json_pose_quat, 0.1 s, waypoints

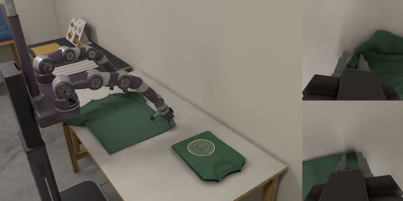R 661 -297 27, 41 -6 -91, -2 -100 5, 30. L 639 287 21, 39 5 -92, 1 -100 -5, 30. Base. Camera -257 -1617 1137, 44 75 -50, 84 -53 -6
{"right": {"position": [0.661, -0.297, 0.027], "rotation": [0.028, 0.978, -0.004, 0.207], "gripper": 0.030}, "left": {"position": [0.639, 0.287, 0.021], "rotation": [0.027, -0.979, 0.000, -0.201], "gripper": 0.030}, "base": [0.000, 0.000, 0.000]}

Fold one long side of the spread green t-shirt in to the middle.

{"right": {"position": [0.655, -0.302, 0.049], "rotation": [0.029, 0.979, -0.003, 0.202]}, "left": {"position": [0.633, 0.291, 0.043], "rotation": [0.026, -0.980, 0.002, -0.195]}}
